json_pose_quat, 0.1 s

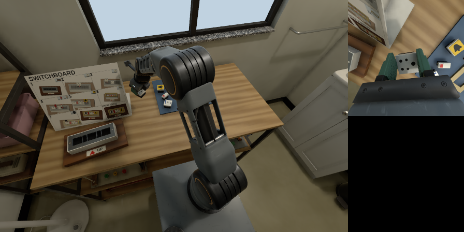R 599 189 162, 33 30 -90, 68 -73 1, 43. Base. Camera 9 148 713, 55 -15 -82, -26 -97 0
{"arm": {"position": [0.599, 0.189, 0.162], "rotation": [0.080, -0.907, -0.356, -0.212], "gripper": 0.043}, "base": [0.000, 0.000, 0.000]}

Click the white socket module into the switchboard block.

{"arm": {"position": [0.551, 0.239, 0.156], "rotation": [0.108, -0.858, -0.463, -0.197], "gripper": 0.034}}
